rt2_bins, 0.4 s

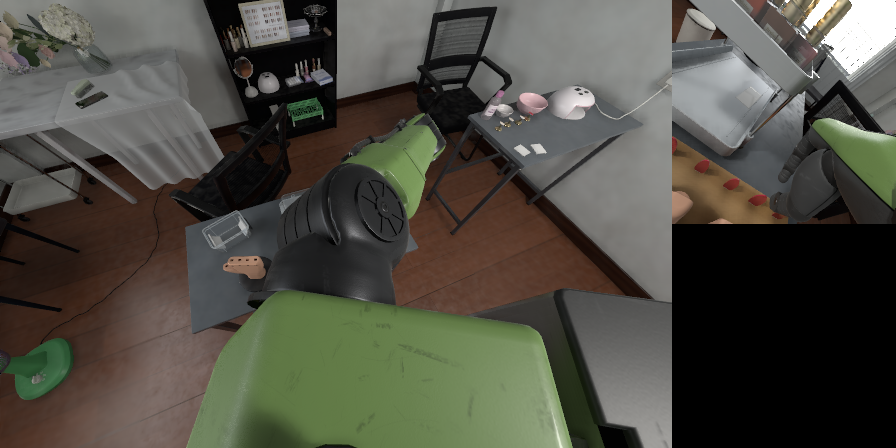R 25 -651 833, 15 -11 -98, 91 41 9, 6, tips 15 31 125, 15 62 126, 6 44 74, -10 40 66. Base. Head -82 60. Camera 59 -66 1512, 7 -49 -87, -99 -14 0

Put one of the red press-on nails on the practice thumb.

0 128 128 109 117 130 121 237 128 128 128 128 128 128 128 128 128 128 128 128 128 128 128 128 128
